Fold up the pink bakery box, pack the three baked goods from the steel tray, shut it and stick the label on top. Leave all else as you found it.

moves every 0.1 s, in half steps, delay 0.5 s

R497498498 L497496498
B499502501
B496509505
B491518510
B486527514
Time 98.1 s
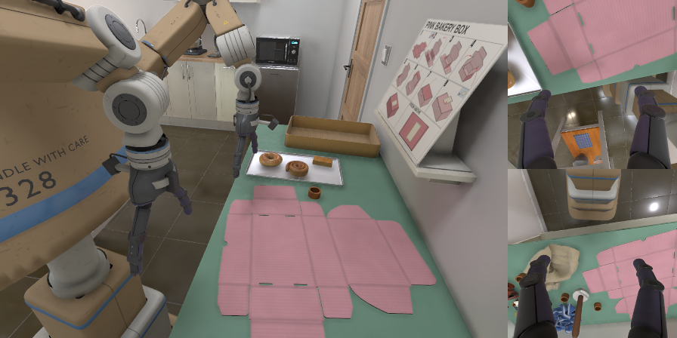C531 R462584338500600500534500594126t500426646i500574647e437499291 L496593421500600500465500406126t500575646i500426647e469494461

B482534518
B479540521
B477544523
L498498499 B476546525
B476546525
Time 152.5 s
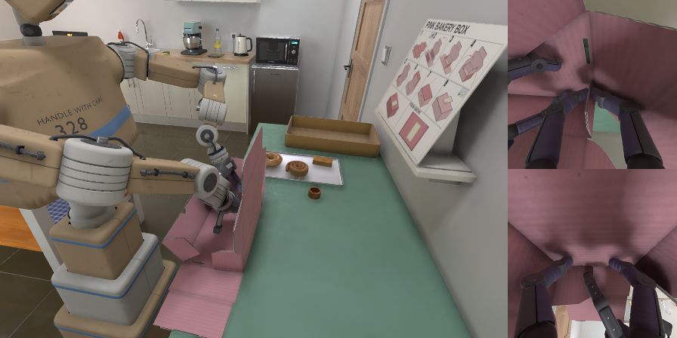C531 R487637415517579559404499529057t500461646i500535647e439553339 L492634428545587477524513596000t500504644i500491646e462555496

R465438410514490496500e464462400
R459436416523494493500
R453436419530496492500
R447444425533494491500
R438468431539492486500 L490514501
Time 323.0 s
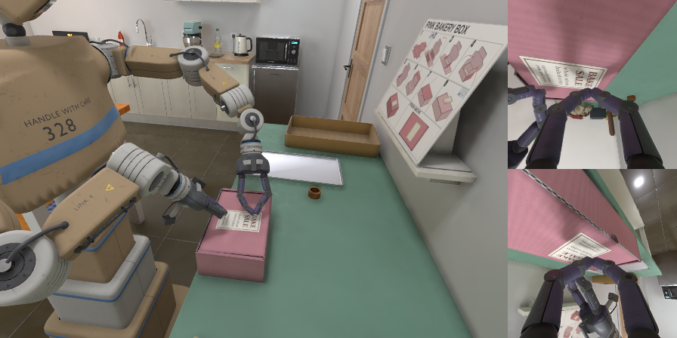C531 R480613389553574541440500580000t500493646i500506646e421576313 L502613390507579439599500511000t500505646i500493647e454538469

R479452453496508502500t500476501i500526501e515432458 L476462549501498503500t500526500i500474500
R472450433497512505500t500485500e508416440 L467464569500496504500t500516500i500482500
R466450420496514507500e497406431 L460466583501494505500e491462590
R465452414496514507500e483404430 L460468588501494505500t500501500e485464589
R466452415496514507500e472406433 L460470588501494505500i500499500e479468583
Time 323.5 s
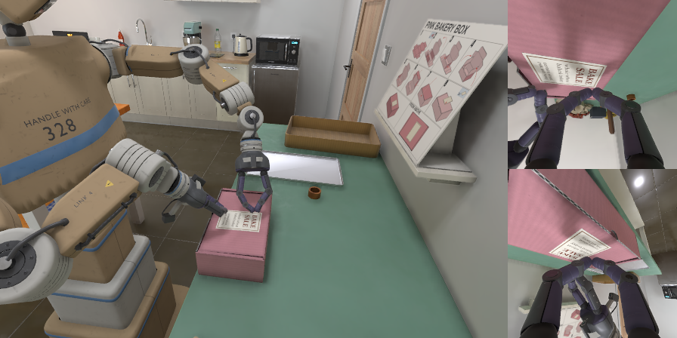C531 R480611389554574541440500580002t500489645i500508646e422574313 L502611391507579439599500511001t500509646i500491646e455536470

R472460430497512505500t500501500i500499500e471422446 L460472588500496507500
R478470450497508505500i500499500e476444465 L460470588500496507500t500499500i500501500
R487484474498504503500e486468480 L462470589501496505500
R493492491e496490495 L464472585501496505500
L467476571501496505500
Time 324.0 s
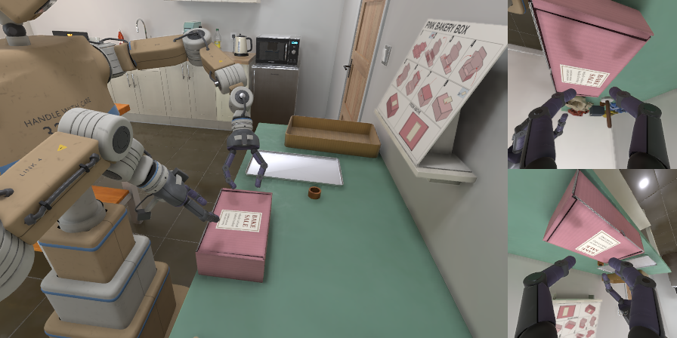C531 R473599371555577533448500585051t500466646i500533647e422553298 L495602408508579440599502516051t500534646i500467647e454526491

L477482551
R498498499 L487490527501498503500
hold
hold
hold
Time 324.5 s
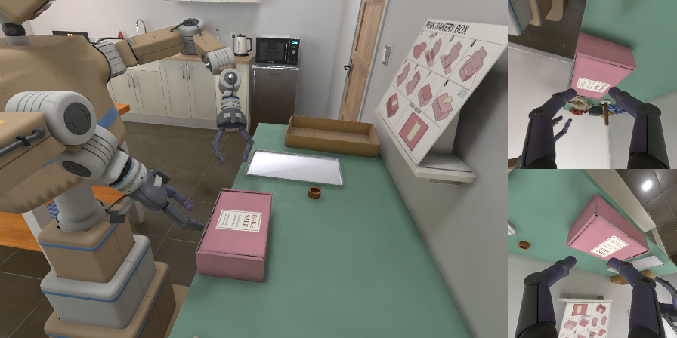C531 R469593360555579528454500589050t500467646i500533647e417541290 L485595431507580441598506520050t500533646i500467647e445520514

hold
L497496501
hold
hold
L498496499
